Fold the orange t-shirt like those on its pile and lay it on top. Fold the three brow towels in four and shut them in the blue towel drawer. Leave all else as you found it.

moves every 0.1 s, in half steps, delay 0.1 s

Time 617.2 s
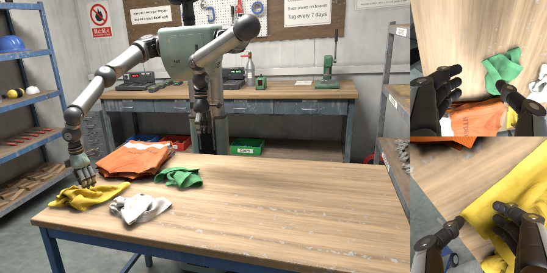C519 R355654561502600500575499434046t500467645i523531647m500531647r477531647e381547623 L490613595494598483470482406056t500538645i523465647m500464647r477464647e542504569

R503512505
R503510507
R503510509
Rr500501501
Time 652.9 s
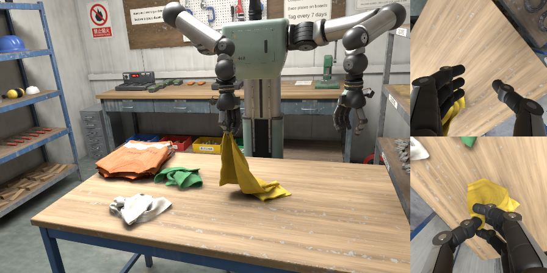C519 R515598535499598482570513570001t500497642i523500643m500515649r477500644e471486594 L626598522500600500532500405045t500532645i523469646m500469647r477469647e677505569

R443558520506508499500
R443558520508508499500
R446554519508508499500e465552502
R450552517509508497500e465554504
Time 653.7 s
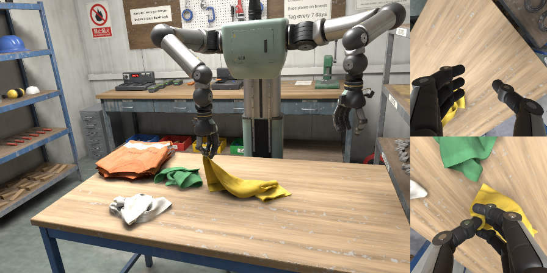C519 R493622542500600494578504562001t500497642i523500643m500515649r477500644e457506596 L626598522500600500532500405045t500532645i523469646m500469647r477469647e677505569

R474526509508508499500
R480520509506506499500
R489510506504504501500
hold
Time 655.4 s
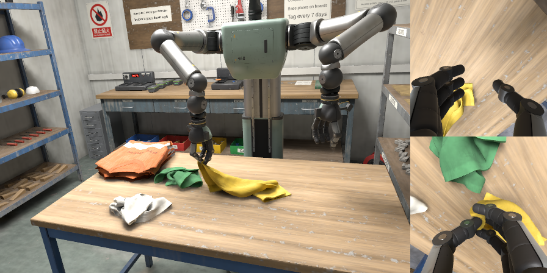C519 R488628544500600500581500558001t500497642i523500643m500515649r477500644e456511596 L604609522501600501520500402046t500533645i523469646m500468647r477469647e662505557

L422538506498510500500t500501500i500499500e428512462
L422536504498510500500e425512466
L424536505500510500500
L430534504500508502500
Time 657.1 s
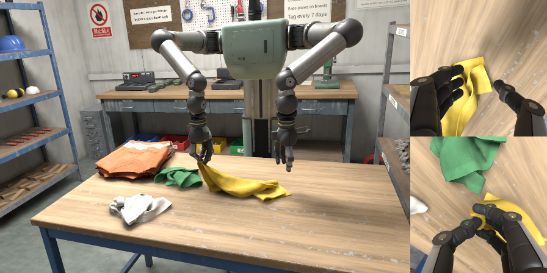C519 R488628544500600500581500558001t500497642i523500643m500515649r477500644e456511596 L569628522500600500501500400049t500534645i523467646m500468647r477467647e627515544

L486526501498514502500
L484532501496514501500r500498500
L483538503496514499500m500499500
L482538501496514499500t500502500i500499500m500499500e462520497
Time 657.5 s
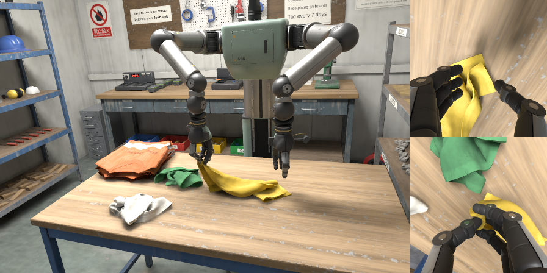C519 R488628544500600500581500558001t500497642i523500643m500515649r477500644e456511596 L566635521500600498490498400052t500536645i523466646m500466647r477466647e623518543

L482538501498514502500
L484536501498514502500i500498500m500498500r500499500
L489536502496514501500
L493530503496512501500e489528502
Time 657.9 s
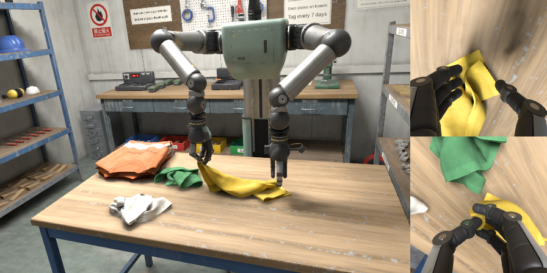C519 R488628544500600500581500558001t500497642i523500643m500515649r477500644e456511596 L562643521499600496480496402054t500537645i523465646m500465646r477465647e617523543

L498526502e497532504
L500524502500502500500e495532503
L502524500
L500522502
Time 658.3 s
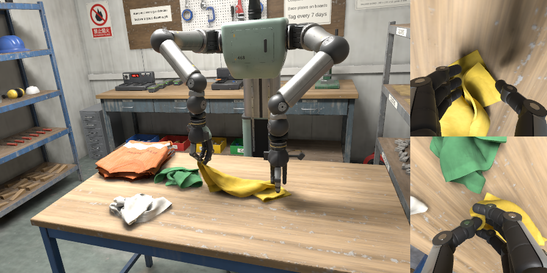C519 R488628544500600500581500558001t500497642i523500643m500515649r477500644e456511596 L561650521499600495475495403055t500537645i523464646m500464646r477465647e616529543

L500518502
L501518504e497526504
L502514502e501528504
L502510502e501522504
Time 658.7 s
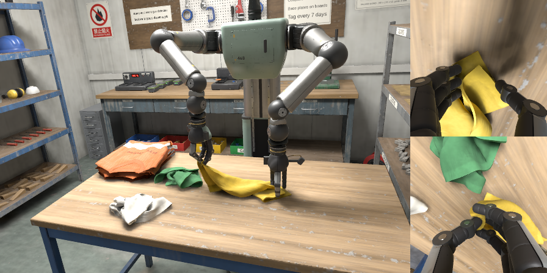C519 R488628544500600500581500558001t500497642i523500643m500515649r477500644e456511596 L561654521499600495475495403055t500537645i523464646m500464646r477465647e615533544

L502504502
hold
Lr500499500
hold
Lt500498500i500502500m500502500r500501500
Lt500497500
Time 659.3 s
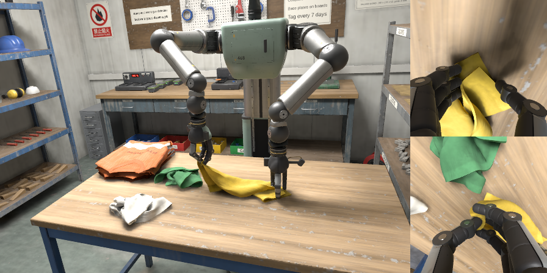C519 R488628544500600500581500558001t500497642i523500643m500515649r477500644e456511596 L561655521499600495475495403055t500537645i523464646m500464646r477465646e616536544

Lt500490499i500505500m500505500r500505500
Lt500484497i500508499m500508499r500508499
Lt500484497i500509499m500509499r500509499
L499498504t500487497i500509499m500509499r500509499
L501500504t500493499r500507500
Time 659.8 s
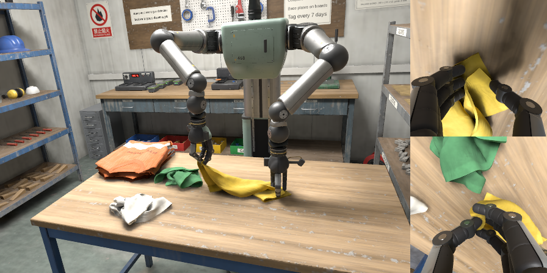C519 R488628544500600500581500558001t500497642i523500643m500515649r477500644e456511596 L561655521499600495475495403036t500525643i523471646m500471646r477471646e616535544

L501500504t500498500i500504500m500505500
Lt500501501
hold
L501498504t500503502i500500501m500500501r500500501
Lt500506502i500498501m500498501r500498501
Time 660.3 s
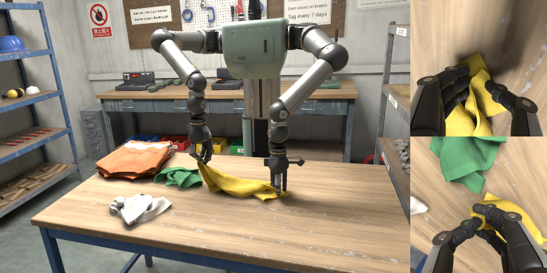C519 R488628544500600500581500558001t500497642i523500643m500515649r477500644e456511596 L561655521499600495475495403024t500519642i523477645m500478646r477478646e616536544

Lt500507502i500497501m500496501r500496501
Lt500506501
Lt500505501
Lt500501501i500501500m500501500r500501500
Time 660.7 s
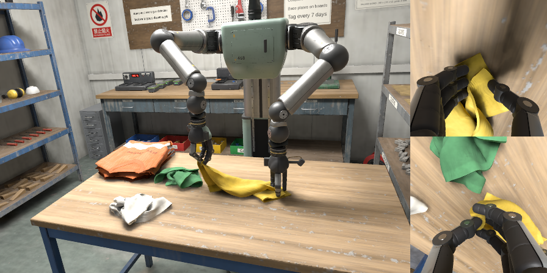C519 R488628544500600500581500558001t500497642i523500643m500515649r477500644e456511596 L561655522499600495475495403032t500525644i523475646m500475647r477476647e616536544

Lt500496499m500503499r500503499
Lt500490498i500505499m500506499r500506499
Lt500485495i500508498m500508498r500508498
L501498504t500486495m500507498r500508498
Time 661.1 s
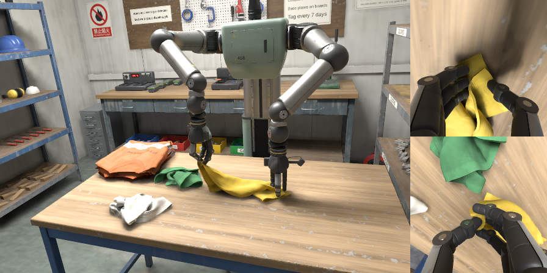C519 R488628544500600500581500558001t500497642i523500643m500515649r477500644e456511596 L561655522499600495475495403026t500522644i523477646m500478646r477479646e616536544

Lt500489496i500507498m500507498r500507498
Lt500495500i500504500m500504500
Lt500497500i500503500m500503500r500503500
Lt500497500i500503500m500503500r500503500
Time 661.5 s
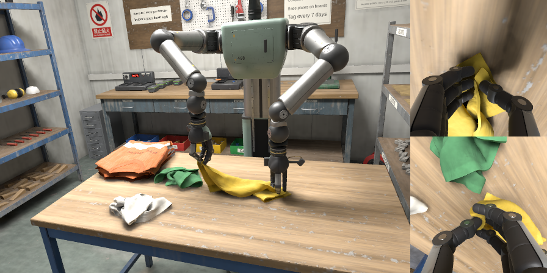C519 R488628544500600500581500558001t500497642i523500643m500515649r477500644e456511596 L561655522499600495475495403007t500510641i523485645m500485645r477486644e616536544

L501498504t500496499i500504500m500504500r500504500
Lt500495498i500504499m500505499r500505499
Lt500496500i500504500r500504500
Lt500496500m500503500r500503500
L501500504t500496500i500503500m500504500r500503500
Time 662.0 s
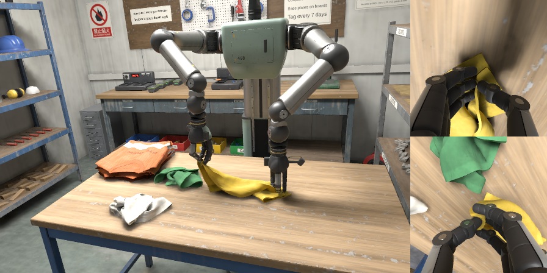C519 R488628544500600500581500558001t500497642i523500643m500515649r477500644e456511596 L561655522499600495475495403000t500506640i523489644m500489644r477491644e617536544

Lt500495498i500503499m500505499r500503499
Lt500495498i500504499m500506498r500504499
Lt500495498m500506498
L501498504i500503500r500503500
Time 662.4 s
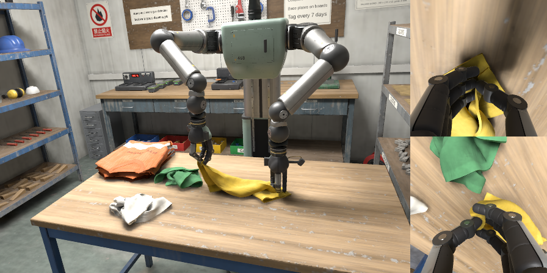C519 R488628544500600500581500558001t500497642i523500643m500515649r477500644e456511596 L562655523499600495475495403000t500503640i523492644m500491645r477493644e617536544

Lt500496499m500505499
Li500502500m500506498r500502500
Lt500496499m500507498r500502500
Lt500495498r500502499
Li500502500m500508497r500502499
Lt500495498r500502499
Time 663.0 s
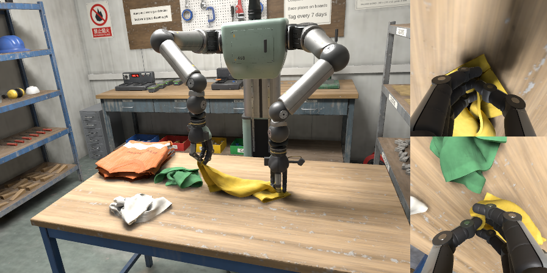C519 R488628544500600500581500558001t500497642i523500643m500515649r477500644e456511596 L562655523499600495475495403000t500502640i523496644m500490646r477497643e617536544

L502490502m500509497r500502500
L502482500
L502476500502500500500t500495498i500501500
L502472500m500510497r500502500
L504468499502500498500t500494498
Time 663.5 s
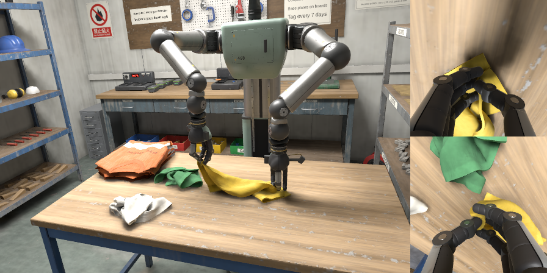C519 R488628544500600500581500558001t500497642i523500643m500515649r477500644e456511596 L562653523499600496475496403000t500501640i523498644m500489647r477498644e618534544

L506468501m500511496
L504466501502500498500i500501500
L504466501504500499500t500493497i500502500r500502500
L504468499m500512496
